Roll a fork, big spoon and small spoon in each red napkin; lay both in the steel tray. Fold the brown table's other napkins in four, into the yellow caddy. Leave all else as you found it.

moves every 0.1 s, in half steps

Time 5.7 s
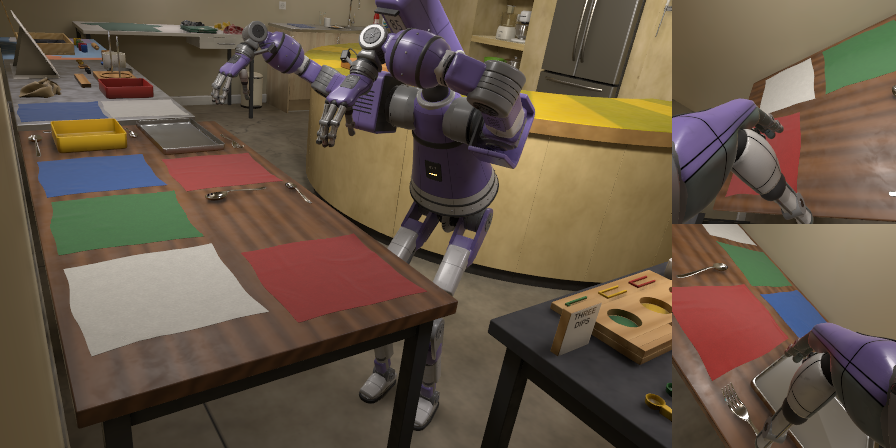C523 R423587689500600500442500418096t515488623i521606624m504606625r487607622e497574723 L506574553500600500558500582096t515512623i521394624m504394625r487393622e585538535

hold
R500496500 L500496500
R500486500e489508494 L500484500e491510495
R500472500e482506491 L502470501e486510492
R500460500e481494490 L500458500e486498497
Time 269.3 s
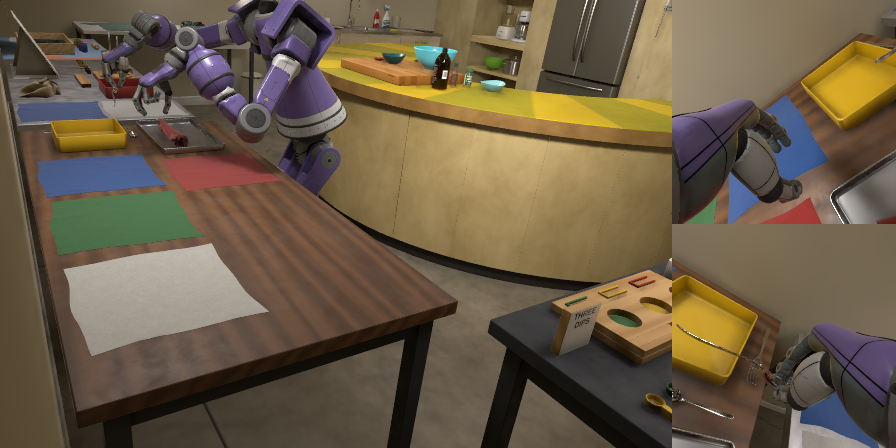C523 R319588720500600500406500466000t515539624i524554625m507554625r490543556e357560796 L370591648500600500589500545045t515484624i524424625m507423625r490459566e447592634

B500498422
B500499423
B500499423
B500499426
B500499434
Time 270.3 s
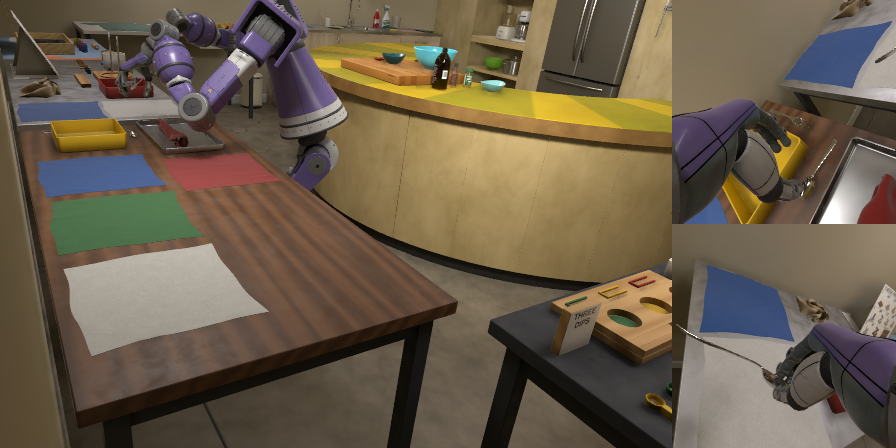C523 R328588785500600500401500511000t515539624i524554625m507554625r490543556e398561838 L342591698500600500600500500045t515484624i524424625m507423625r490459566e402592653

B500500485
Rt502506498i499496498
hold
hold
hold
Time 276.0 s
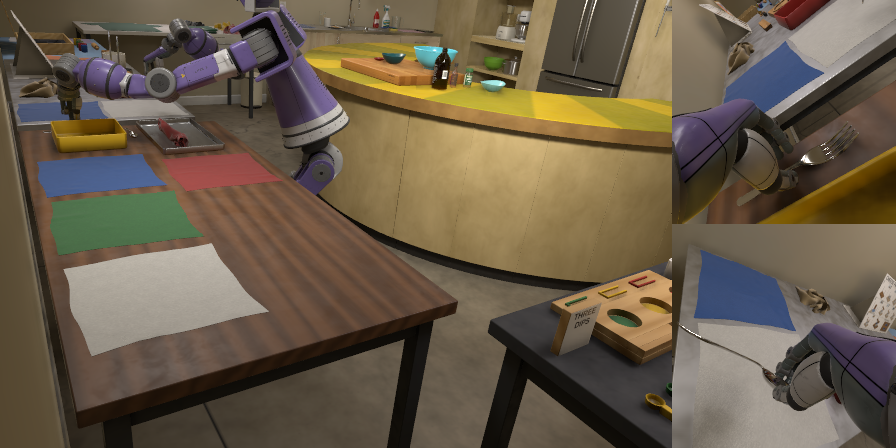C523 R329597787500600500401500512000t515539624i524554625m507554625r490543556e398583833 L290620696500600500552500415023t515472625i524435625m506435625r490460566e373578671

Re498514495 L500506500e499508502
R500504500 L500504500e499508502
Re498512495 L500502500e500506500
R500502500
Re499510493
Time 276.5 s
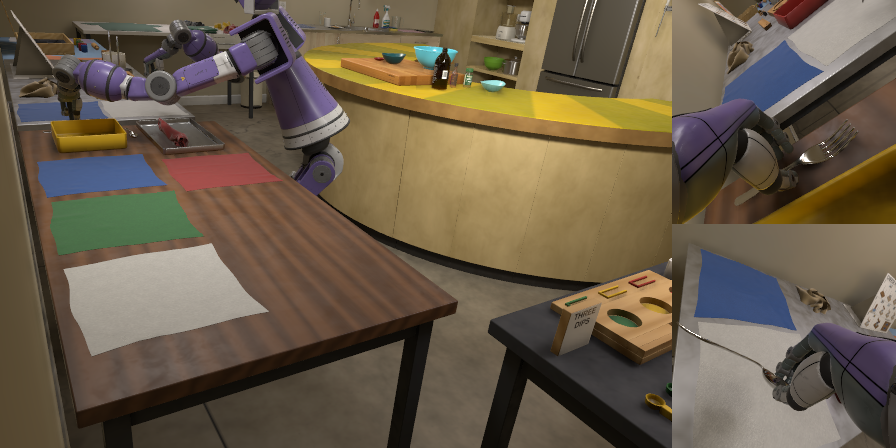C523 R329598787500600500401500512000t515539624i524554625m507554625r490543556e398586832 L290621696500600500552500415023t515472625i524435625m506435625r490460566e372580672

hold
hold
hold
hold
L499504502
L499508502
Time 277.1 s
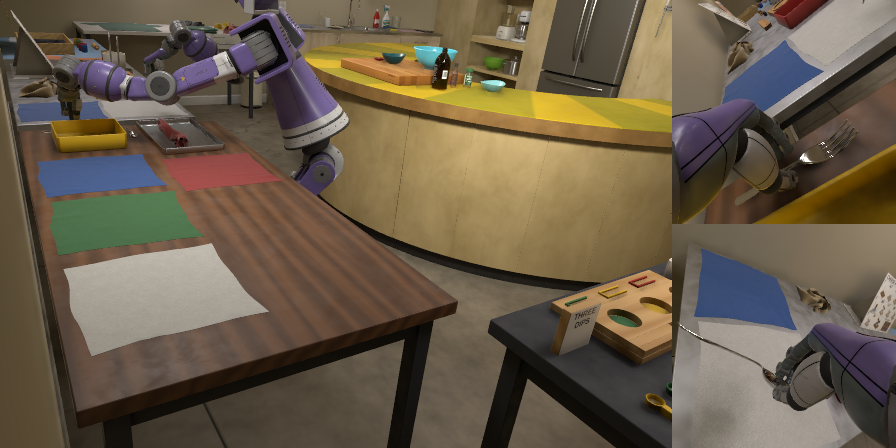C523 R329599787500600500401500512000t515539624i524554625m507554625r490543556e398587831 L290621696500600500552500415023t515472625i524435625m506435625r490460566e372580672

L500508500
L500506500
L500504500
hold
hold
Lt500494500i500504500m500505500
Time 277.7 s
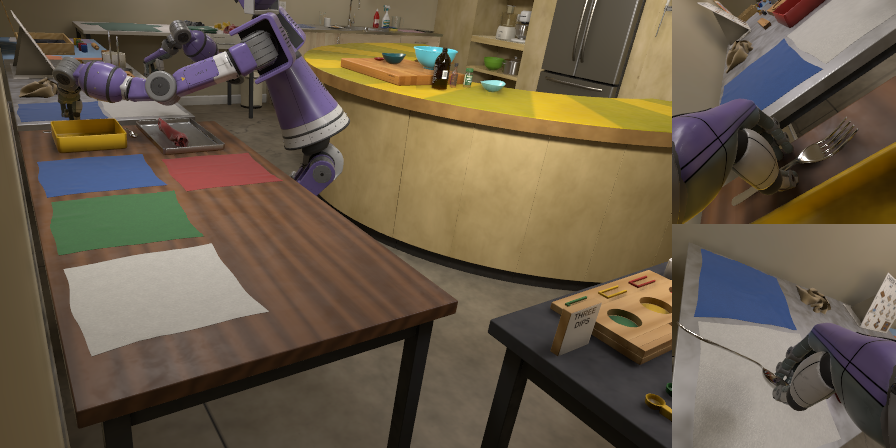C523 R329599787500600500401500512000t515539624i524554625m507554625r490543556e398587831 L290622696500600500552500415023t515472625i524435625m506435625r490460566e372580672

hold
Lt500494500i500504500m500506500
Lt500495500i500504500m500506500
Lt500495500i500504500m500505500
Lt500495500i500505500m500506500
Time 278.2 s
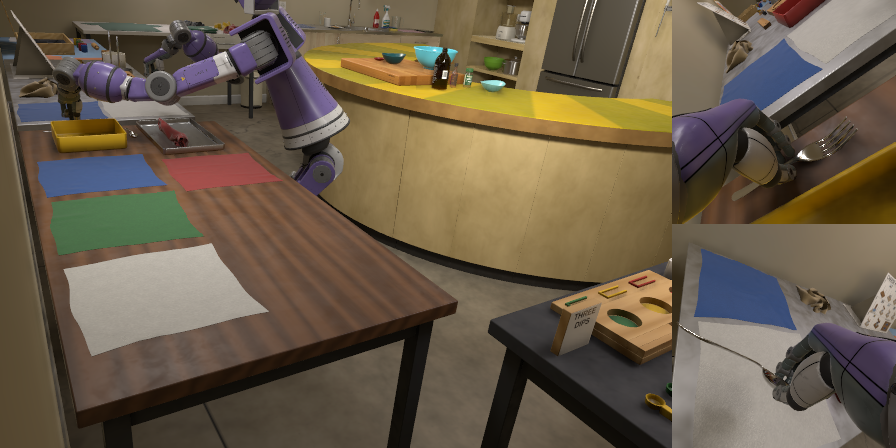C523 R329599787500600500401500512000t515539624i524554625m507554625r490543556e398587831 L290622696500600500552500415007t515464625i524441625m506443626r490460566e372580672

Lt500499500i500505500m500501500
Li500505500
Lt500500499i500505500
Lt500495499i500501500m500503499
Lt501492498i499501499m500504498r500500498
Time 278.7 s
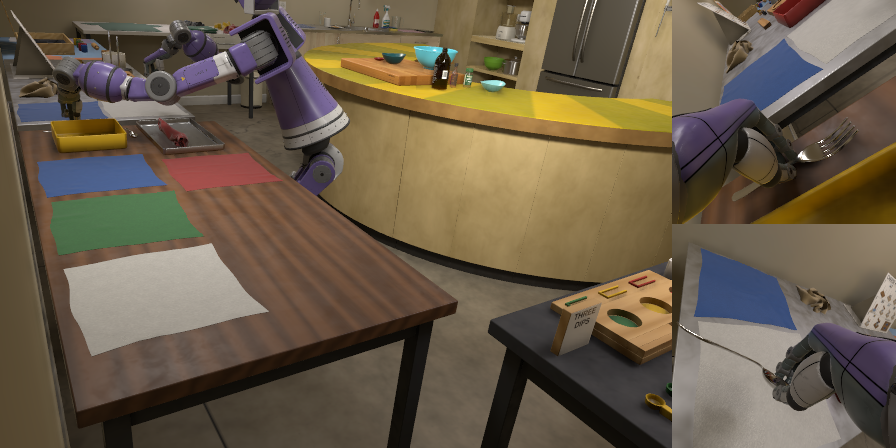C523 R329599787500600500401500512000t515539624i524554625m507554625r490543556e398587831 L290622696500600500552500415005t515465625i524446626m506444626r490460566e372580672

Lr500500497
hold
Li500502499r500500497
Lr500499498
hold
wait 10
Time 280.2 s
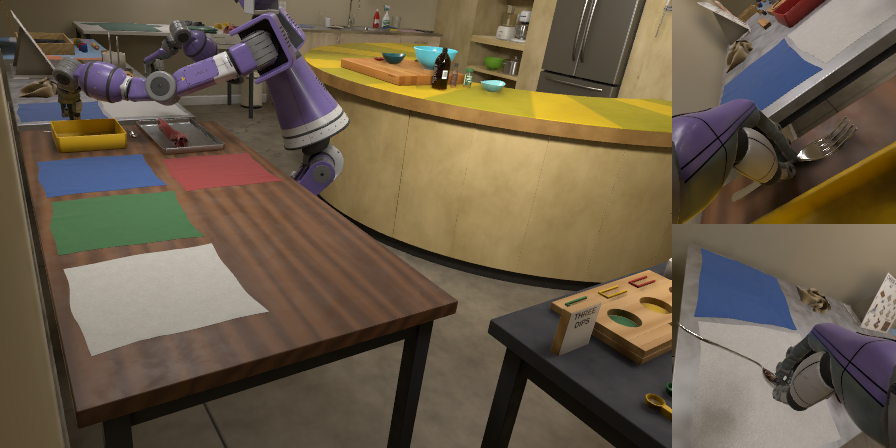C523 R329599787500600500401500512000t515539624i524554625m507554625r490543556e398587831 L290622696500600500552500415003t515463625i524445625m507444626r490459561e372580672

L500498500
L500496500
L501492498
L501490498
L501490498
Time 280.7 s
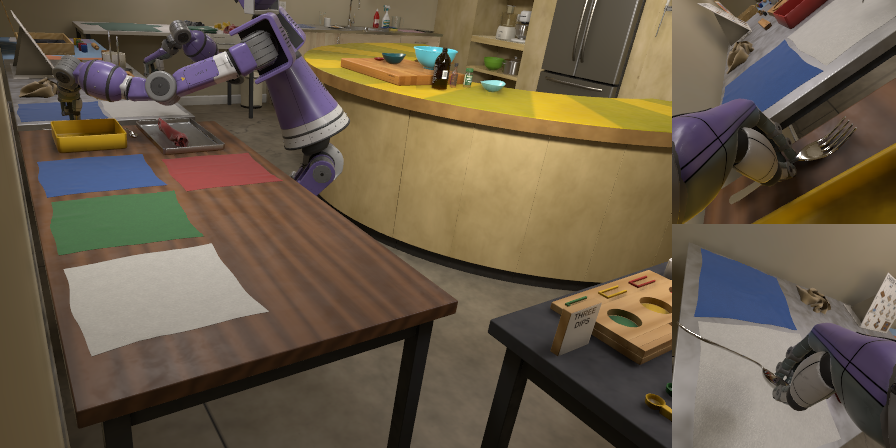C523 R329599787500600500401500512000t515539624i524554625m507554625r490543556e398587831 L290621696500600500552500415003t515463625i524445625m507444625r490459561e372580672

L501488498
L502486496
L502486496
L502488496
L502488496
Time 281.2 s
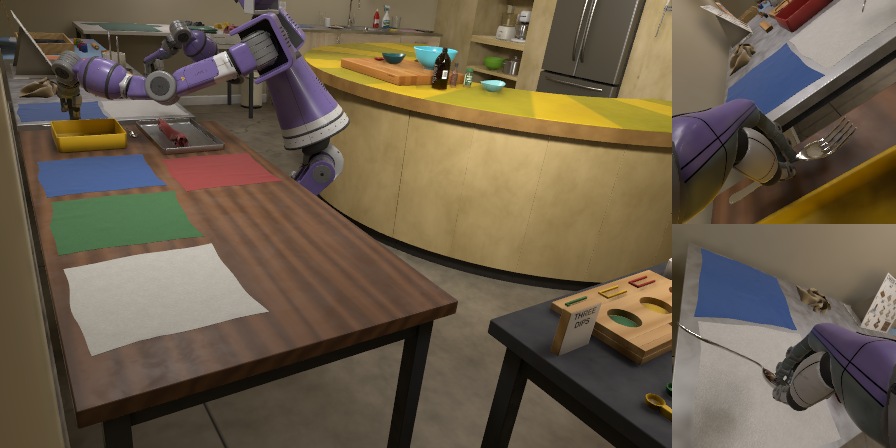C523 R329599787500600500401500512000t515539624i524554625m507554625r490543556e398587831 L291617695500600500552500415003t515463625i524445625m507444625r490459561e373580671

hold
hold
hold
R500492500e501502494 L500490500
R500474500499500502500e502496483 L499472502499500502500e502474505
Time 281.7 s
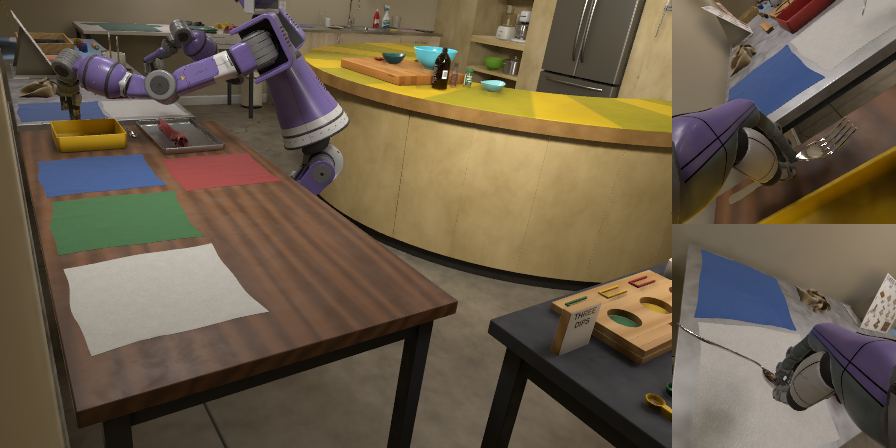C523 R329597787500600500401500512000t515539624i524554625m507554625r490543556e398588831 L291615695500600500552500415003t515463625i524445625m507444625r490459561e373579670

R500456500e503482477 L497454501e504452509
R500452500e505474473 L500450500e503438511
R500460500e510474473 L500460500500500500500e504434514
R500482500t502506499m499496498e513486475 L502486501e506448514
R500502500501500498500e510504481 L503506499499500497500e503476511
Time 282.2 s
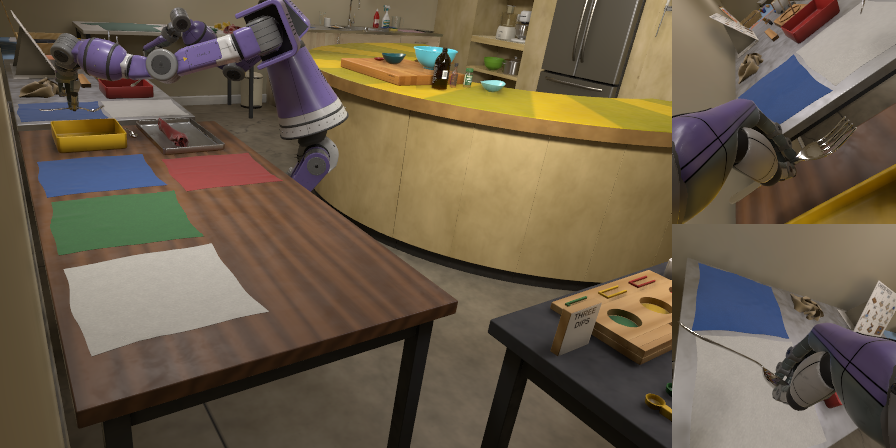C523 R328588787500600500401500512000t516539624i524555625m506553625r490543556e400582824 L291606695499600500552500415003t515463625i524445625m507444625r490459561e373564673

Re503510490 L503512499
R500502500
hold
L500496500
Rt500507498 L503492499
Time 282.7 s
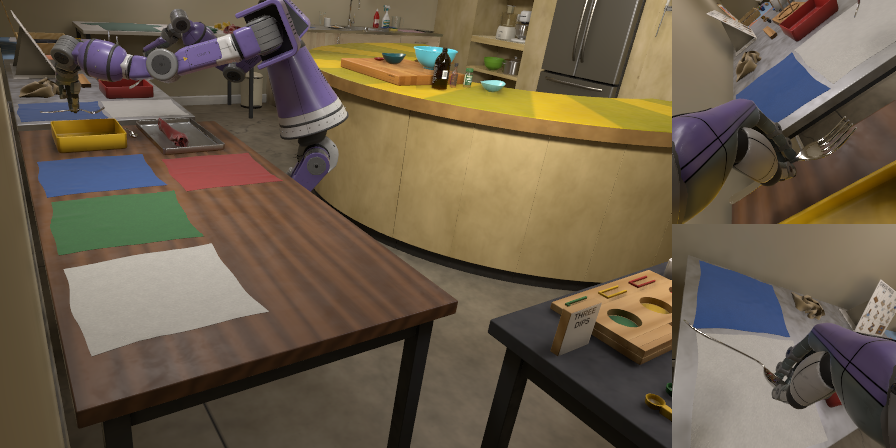C523 R329589787500600500401500512000t516539624i524555625m506553624r490543556e400583823 L291607695500600500552500415003t515463625i524445625m507444625r490459561e373563674

L509480496502496501500
L519466494502490501500
L526458498500486500500
L528460506501484498500
L532464517501480498500
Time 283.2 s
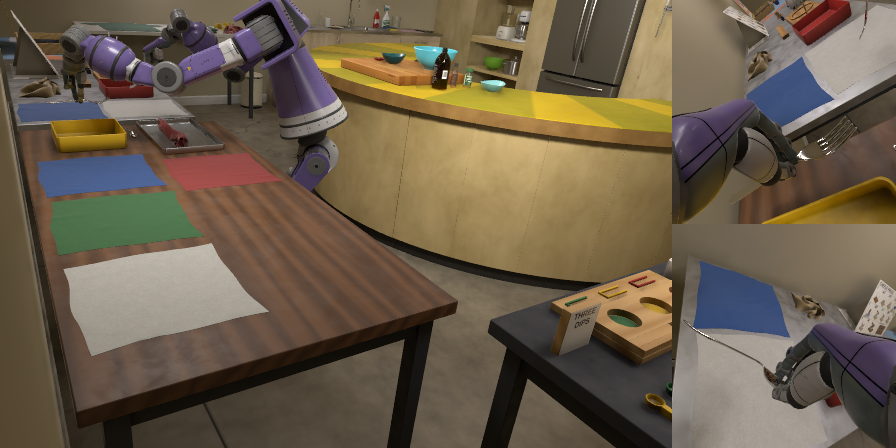C523 R329588787500600500401500512000t516539624i524555625m506553624r490543556e400583823 L297597696500600500562500421003t515463625i524445625m507444625r490459561e378572671

L533470522500476500500
L535476523500474500500
L535482523501474498500
L534492521501476498500
R500500500 L533498518500476500500
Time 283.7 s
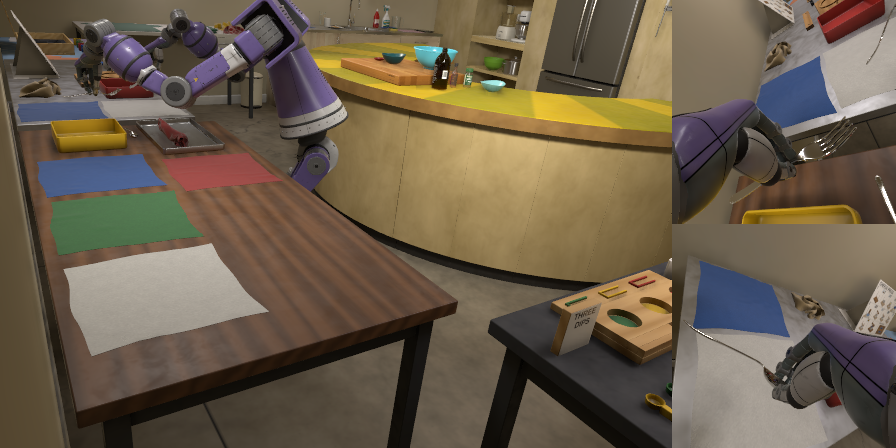C523 R328588787500600500401500512000t516539624i524555625m506553624r490543556e400583823 L306593702499600500579501438003t515463625i524445625m507444625r490459561e384582671

L536500513500476500500
L538500509501476498500e525526488
L543500505501476498500e526522478
L544500499500476500500e525522484
L545500497500476500500
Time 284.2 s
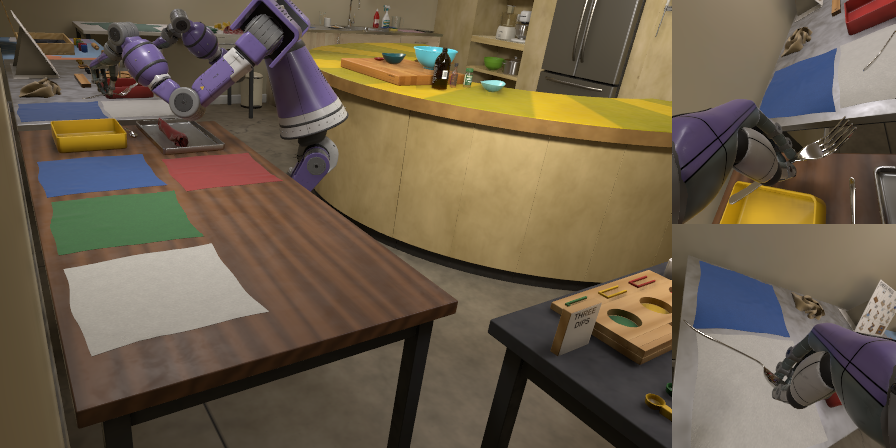C523 R329589787500600500401500512000t516539624i524555625m506553624r490543556e400583823 L318593703499600500591501458003t515463625i524445625m507444625r490459561e391590669

L546500495501476498500
L549500490501476498500t499494498i499503499m500503499r500500499
L545500488499478497500
L534500491498482499500
L522500493500488500500
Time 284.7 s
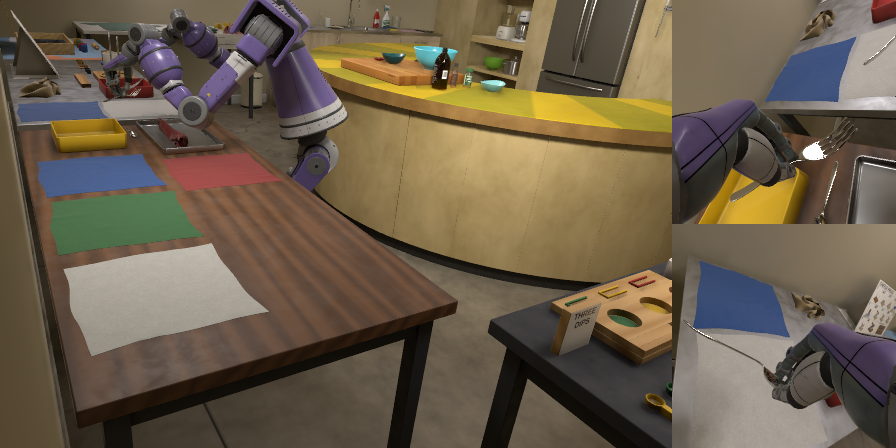C523 R329588787500600500401500512000t516539624i524555625m506553624r490543556e400583823 L329593701499600500597501477003t514463625i524445625m507444626r490459560e398596668

L511500497
hold
Rt499507497m500497498
hold
B500501501
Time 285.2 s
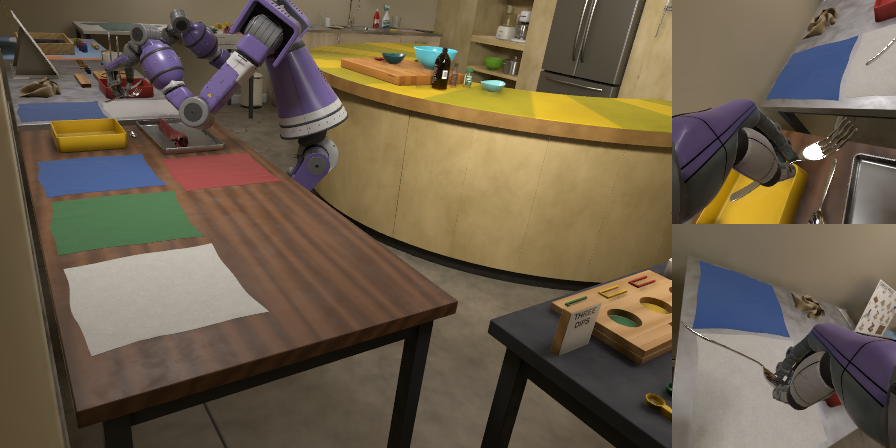C523 R328588787500600500401500512000t515539624i524555625m506554624r490543556e400583823 L329593701499600501598501478003t514463625i524445625m507444626r490459560e399596668

B497503504
Lt501494499 B493507510
B489512516
B485517522
B481522527
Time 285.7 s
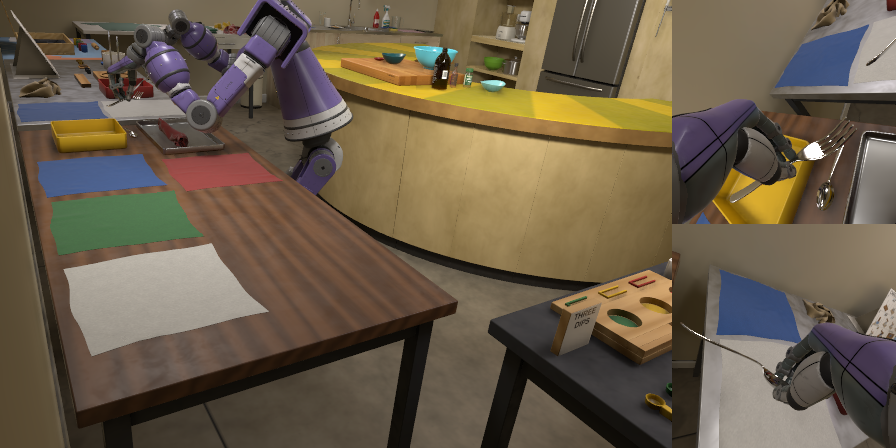C523 R331589773500600500400500507000t515539624i524555625m506554624r490543556e401583815 L337593688500600500599500483003t515463625i524445625m507444626r490459560e406596660

B478525532
B475528537
B472531541
B470533543
B469534545
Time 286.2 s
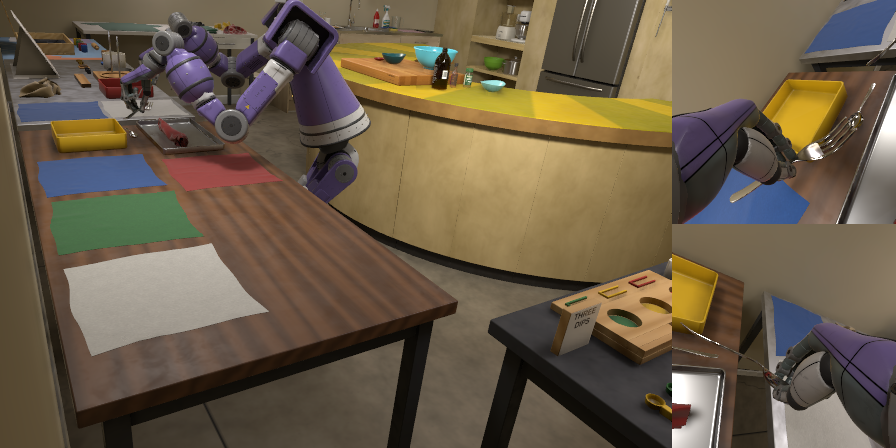C523 R342589737500600500400500492000t515539624i524555625m506554624r490543556e404583790 L360593653499600501600501498003t515463625i524445625m507444626r490459560e431596638

Rt500507498i499496498m500498499 B468535547
B468535547
B467535547
B467535547
B469534545
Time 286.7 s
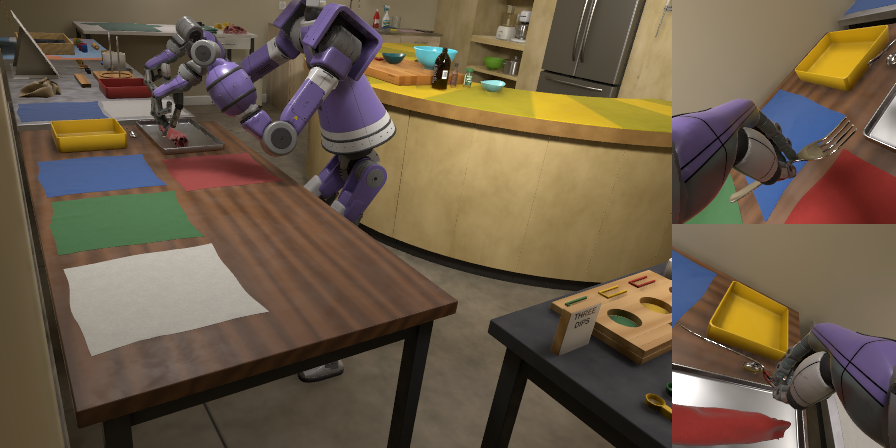C523 R361588698500600500403500474000t515540624i524555625m506554624r490543556e413583761 L394593618499600501599501516003t515463625i524445625m507444626r490459560e467596616

B471532542
B474529538
B477525533
B480523530
B483519525
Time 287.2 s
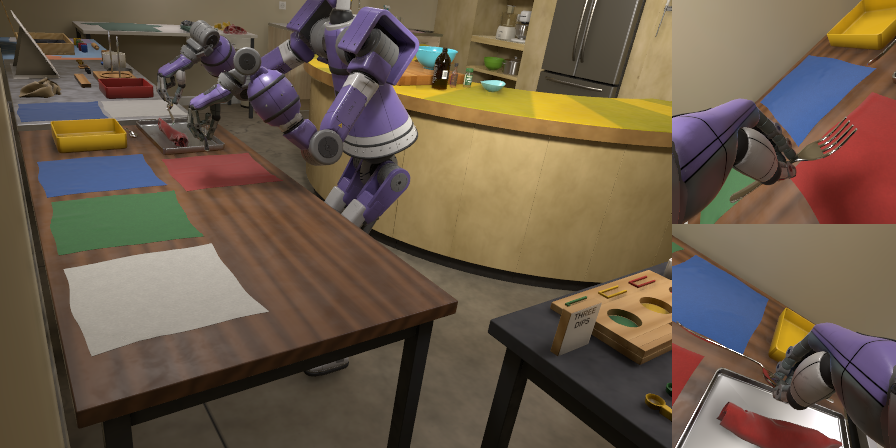C523 R380588671500600500408500462000t515540624i524555625m506554624r490543556e423583739 L423593597499600500596501529003t515463625i524445625m507444626r490459560e497596603

B487515520
B491510513
B496505507
hold
hold
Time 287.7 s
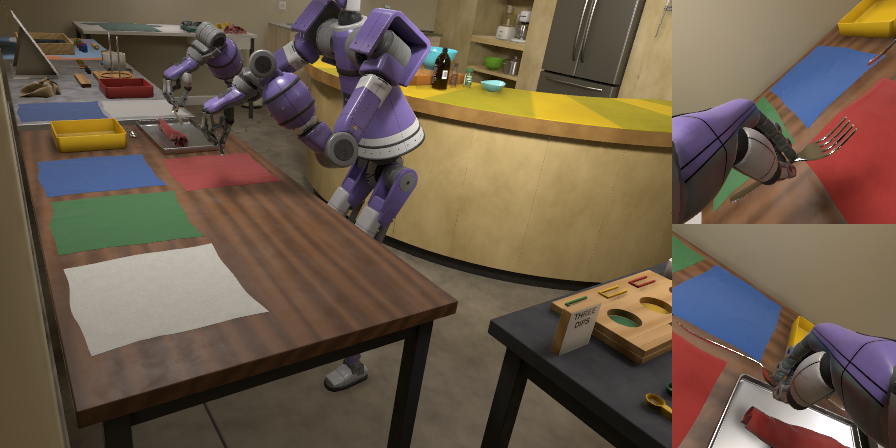C523 R385588665500600500409500459000t515540624i524555625m506554624r490543556e427583733 L430593592499600500595501532003t515463625i524445625m507444626r490459560e507596600

hold
hold
hold
L499504518500498500500
L498508538500496500500
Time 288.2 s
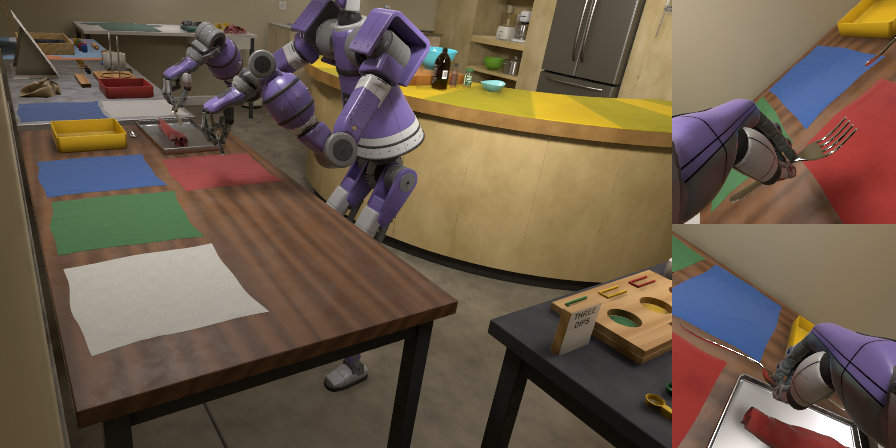C523 R385588665500600500409500459000t515540624i524555625m506554624r490543556e427583733 L430593594499600500594501533003t515463625i524445625m507444626r490459560e507597601

L497514555500492500500e498512521
L498518563500490500500e503508511
L498524563500492500500e504510514
L498528563500492500500e504508514
L497530560501492498500e504506509
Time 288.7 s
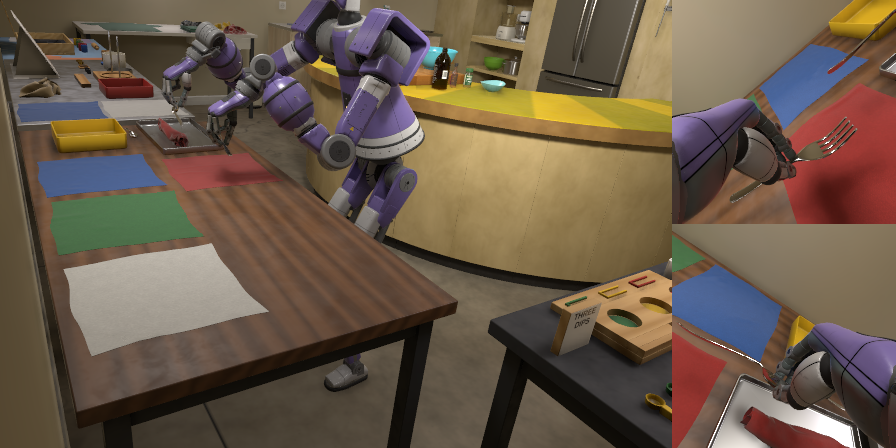C523 R385588665500600500409500459000t515540624i524555625m506554624r490543556e427583733 L430599611499600500591501541003t515463625i524445625m507444626r490459560e507600605

L499532556501492498500e502508513
L500536555500490500500e504508509
L498538554500490500500e503508511
L498538551502492501500e501508514
L499542552502492501500e501506510
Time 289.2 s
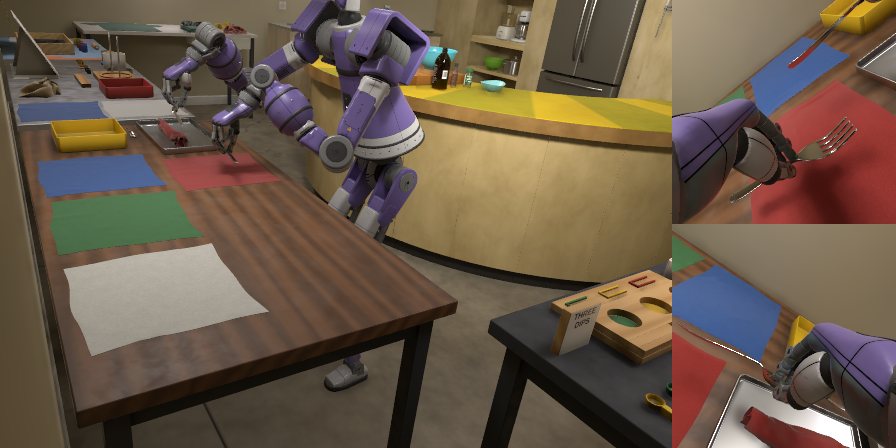C523 R385589665500600500409500459000t515540624i524555625m506554624r490543556e427583733 L429609625500600500588500548003t515463625i524445625m507444626r490459560e508602608

L501548541500492500500e506508510
L500552530500492500500e512512516
L500544516
L500530504
L501516498
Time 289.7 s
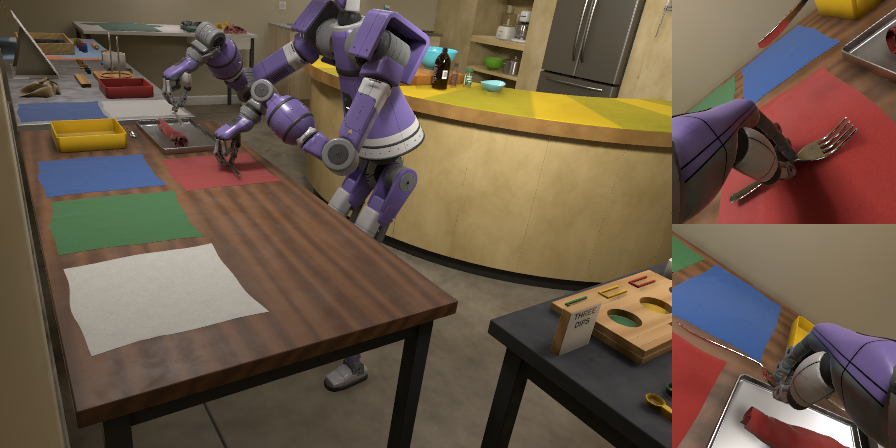C523 R385588665500600500409500459000t515540624i524555625m506554624r490543556e427584733 L429620631500600500585500552003t515463625i524445625m507444626r490459560e511604611

hold
L500500500
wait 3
L500500500
L500502500
L500504500
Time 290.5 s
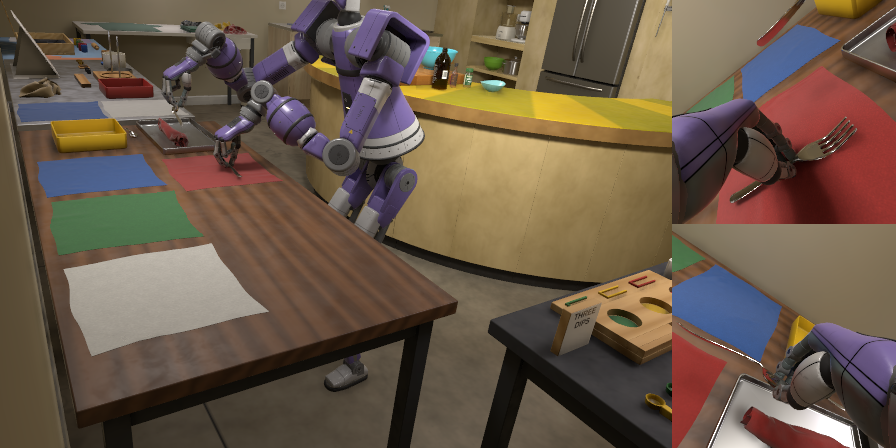C523 R385588665500600500409500459000t515540624i524555625m506554624r490543556e427584733 L429621631500600500585500552003t515463625i524445625m507444626r490459560e511604611

L500506500
hold
L500502500
hold
Rt501507498m500497499
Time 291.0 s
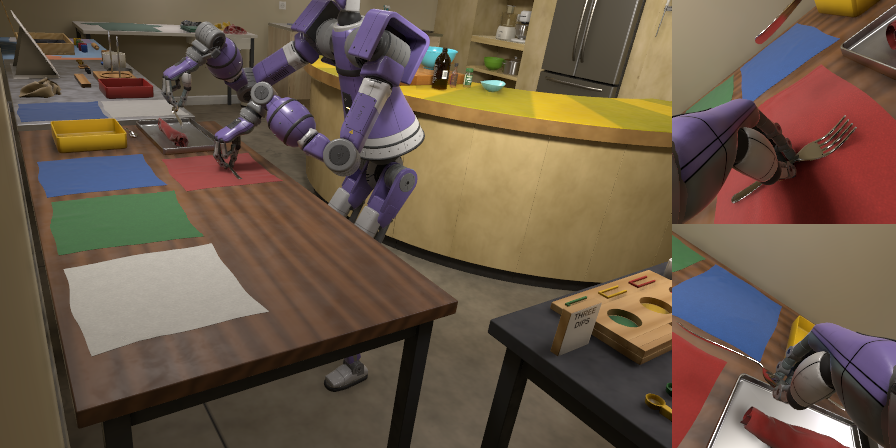C523 R385588665500600500409500459000t515540624i524555625m506554624r490543556e427584733 L429622631500600500585500552003t515463625i524445625m507444626r490459560e512604611

hold
Lt500497499i500501500m499502499
Lt500501500i500501500m500501500
Li500499500m500499500
Lt500501500i500498500m500498500
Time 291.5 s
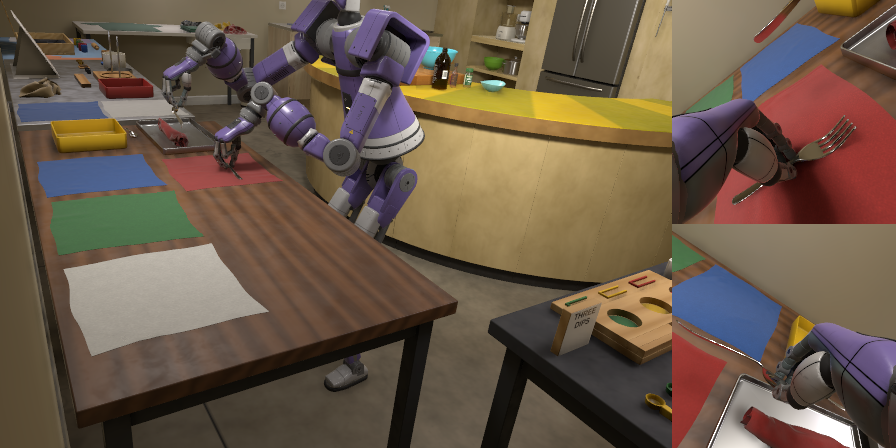C523 R385588665500600500409500459000t515540624i524555625m506554625r490543556e427584733 L429622631500600500585500552006t515465625i524444626m507444626r490459560e512604611

Lt500502500i500497500m500497500
Lt500503500i500497500m500497500
Lt500508500i500492500m500492500r500501502
Lt500507499r500501504
Lt500504499r500501504
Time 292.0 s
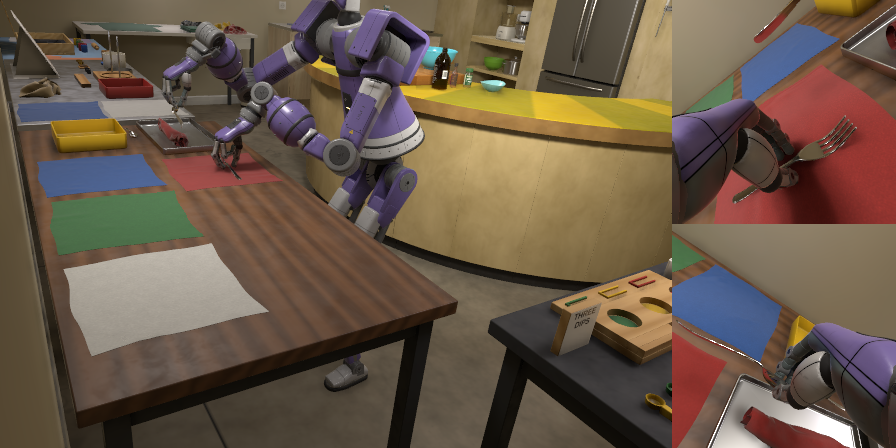C523 R385588665500600500409500459000t515540624i524555625m506554625r490543556e427584733 L429622631500600500585500552021t515472625i524436626m507435626r490460563e512604611

Lr500500503
Lr500500502
Lm500500499
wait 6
R504502500498498504500 L501480498
R509506500495496504500 L502462496
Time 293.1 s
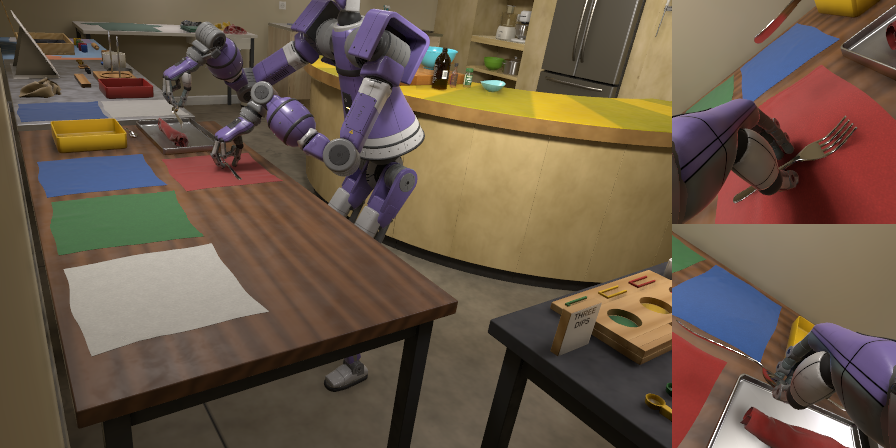C523 R385589665499600500409499458000t515540624i524555625m506554625r490543556e427584734 L429620631500600500585500552022t515472624i524435626m507434625r490460566e511604611

R514512499493494505500 L506452494
R519516494492494507500 L510452490499500497500
R525516491492494507500 L518456480
R530516487492492507500 L525464470
R533518481492492507500 L537470461
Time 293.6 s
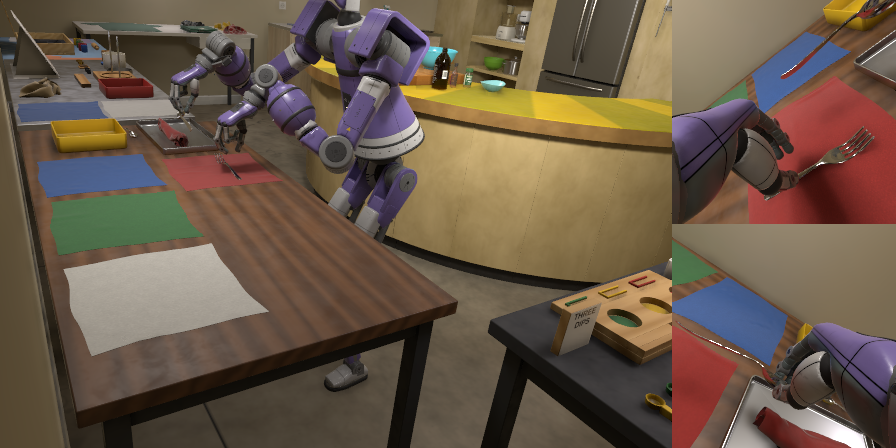C523 R391593663493599492412490453000t515540624i524555625m506554625r490543556e433589738 L433608626500600500586500552022t515472624i524435626m507434625r490460566e509602608

R537520477493494505500 L545472454e532492462
R541522474493494505500 L548476449e540492460
R541522474492492507500 L553480444e546494461
R541524474492492507500 L555482443e552494462
R539522473493494505500 L554484443
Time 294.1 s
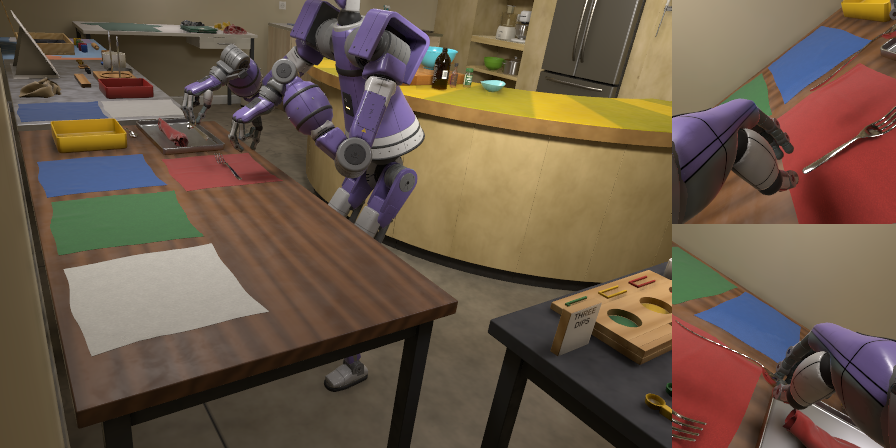C523 R401598656488598484416482448000t515540624i524555625m506554625r490543556e439595740 L447602613500600500586500552022t515472624i524435626m507434625r490460566e520600598

R539522473493494505500 L550488445
R538526475493492505500 L548494449
R537526477493492505500 L547496450
R535528478493494505500t501508497i499497499m500496498 L546496452
R536530476493494505500 L546496452
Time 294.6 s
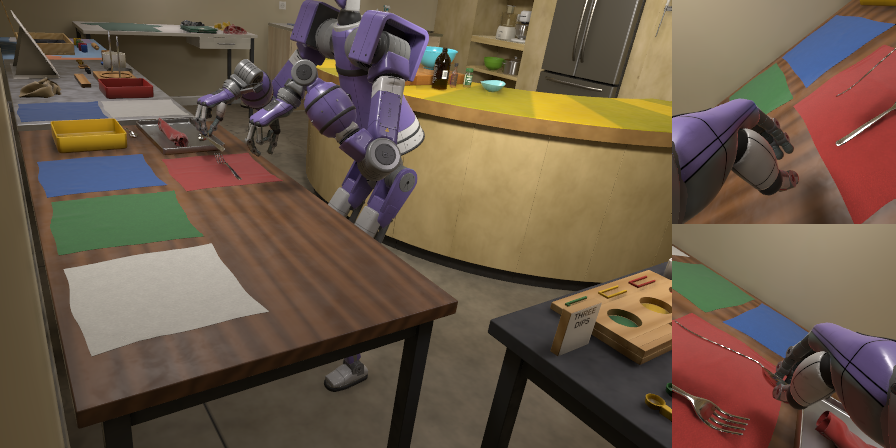C523 R411605649484596477421474445000t515540624i524555625m507554625r490543556e447600740 L460600598500600500586500552022t515472624i524435626m507434625r490460566e537597591

R536530476493492505500 L546496452
R535530478493494505500 L547498450
R532530479493494505500 L545498454
R526524482495494504500 L535500464
R516516488496496503500 L524500477
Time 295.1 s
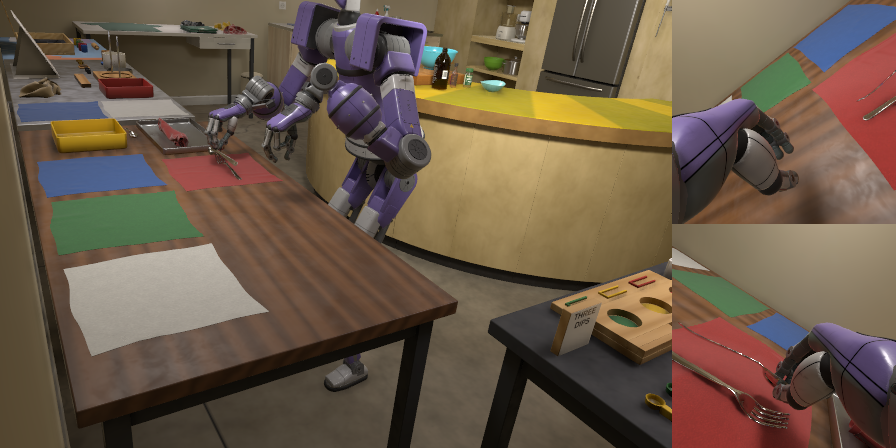C523 R420613643482594470426467442000t516540624i524555625m507554624r490543556e455605741 L472599586500600500586500552022t515472624i524435626m507434625r490460566e554593588

R507510495 L511500488
hold
R500500500 L500500500
hold
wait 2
R497498501
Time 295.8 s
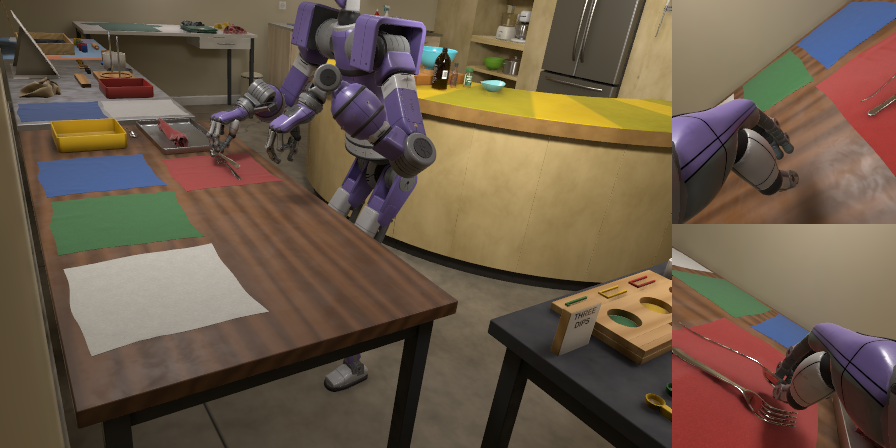C523 R421614642482593469426466442000t516540624i524555625m507554624r490543556e456605741 L474599585501600500585500552022t515472624i524435626m507434625r490460566e556592588

hold
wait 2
R500502500
R498506499
R498510499
R500512500
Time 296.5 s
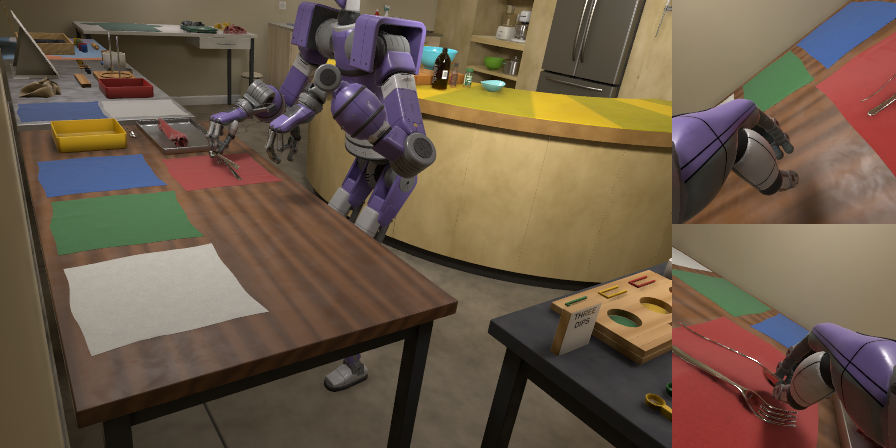C523 R420615642481593469426466442000t516540624i524555625m507554624r490543556e457605741 L473599585501600500585500552022t515472624i524435626m507434625r490460566e556592588

R500512500
R500512500e500498504
R500512500e500498504
R500510500e503500504
R502510501e504502502
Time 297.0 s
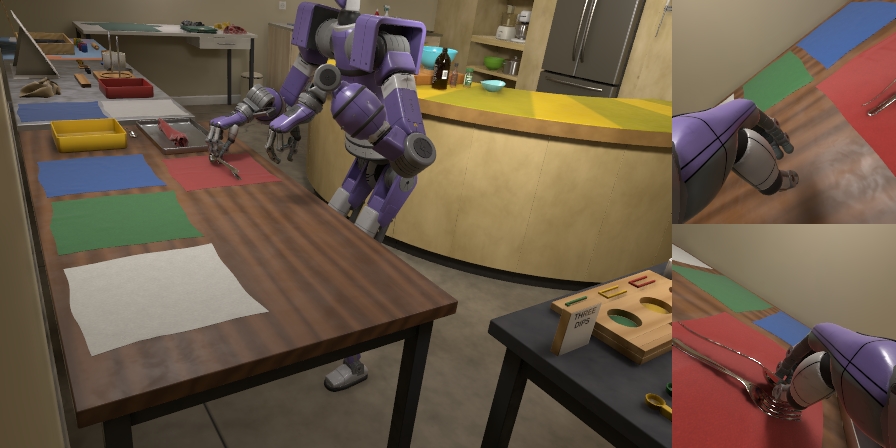C523 R420618642481593469426466442000t516540624i524555625m507554624r490543556e457605742 L473599585501600500585500552022t515472624i524435626m507434625r490460566e556592588

R500508500e504502502
R500506500e502500501
Re502500501
hold
hold
